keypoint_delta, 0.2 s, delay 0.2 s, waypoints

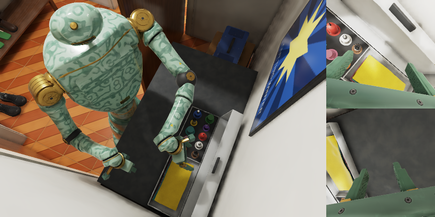R -223 1168 138, 22 97 -11, -88 25 42, 50. L 75 1070 174, 52 83 -18, 3 -22 -97, 105. Base. Camera 1299, -4 93 36, 100 5 0

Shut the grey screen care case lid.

R499500501502499498503501498 L539482495477506490540478489 B500500500
